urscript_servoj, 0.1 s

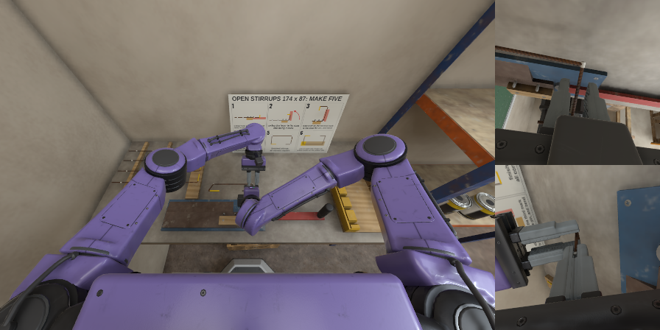R joints 90 17 61 126 -114 -109 67, 412 -14 92, 72 -1 -70, -70 0 -72, 3. L joints 80 -3 75 47 -20 -120 88, 453 -23 63, -59 2 -81, -2 -100 -1, 21. Torso joints 827. Base. Head 0 55. Camera 122 0 682, 57 0 -82, 0 -100 0
servoj([1.5644, 0.2908, 1.0691, 2.1937, -1.9971, -1.8986, 1.1638]) # right
rq_move(247) # right
servoj([1.3910, -0.0524, 1.3008, 0.8190, -0.3474, -2.0876, 1.5384]) # left
rq_move(199) # left
set_torso([0.827])
set_base([0.000, 0.000, 0.0000])
set_head([-0.0012, 0.9595])

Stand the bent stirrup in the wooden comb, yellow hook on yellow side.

rq_move(255) # right
servoj([1.3914, -0.0502, 1.3005, 0.8236, -0.3488, -2.0850, 1.5392]) # left
rq_move(171) # left
set_base([0.000, 0.000, -0.0001])
set_head([-0.0014, 0.9576])
